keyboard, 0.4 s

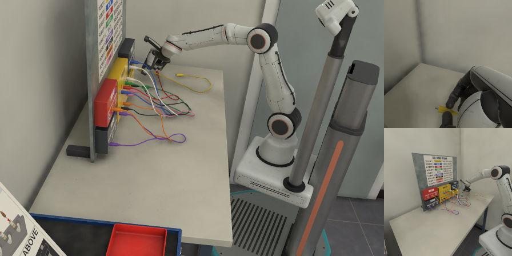R -153 878 1812, -50 87 2, 2 -1 100, 0, tips 25 52 154, 26 80 156, 9 62 97, -14 57 87, -30 57 78. Base. Camera 918, 6 55 84, 99 -11 0

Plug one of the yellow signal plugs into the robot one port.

> d21 r87 s4 i3 e1 thumb 0 2 -1 index 1 -2 -1 middle 0 0 -6 ring -1 2 -5 little -1 2 -4
